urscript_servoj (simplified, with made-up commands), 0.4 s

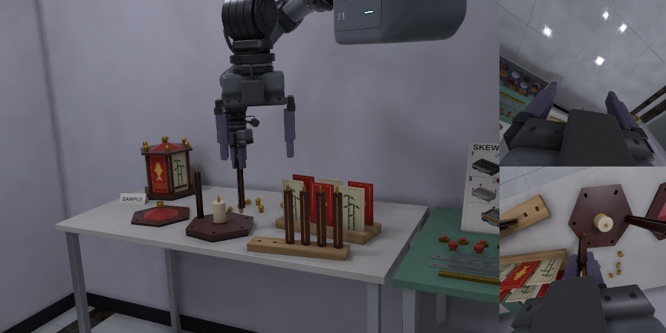R joints -40 83 -4 99 -46 -12 52, 239 -554 234, 0 0 -100, 64 -77 0, 18. L joints 115 55 -128 112 -69 7 -147, 440 330 462, 0 0 -100, 94 -34 0, 94. Torso joints 728. Base. Camera 681 1125 628, -27 -94 -23, -96 29 -5
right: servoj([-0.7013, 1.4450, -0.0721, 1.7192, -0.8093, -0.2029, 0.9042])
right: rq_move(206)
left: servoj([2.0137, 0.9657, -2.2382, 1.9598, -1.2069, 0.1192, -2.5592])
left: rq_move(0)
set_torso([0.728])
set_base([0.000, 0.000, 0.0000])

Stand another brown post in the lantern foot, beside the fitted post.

right: servoj([-0.4747, 1.3069, -0.0773, 1.4263, -0.9817, -0.1653, 1.2347])
right: rq_move(255)
set_base([0.000, 0.000, -0.0001])
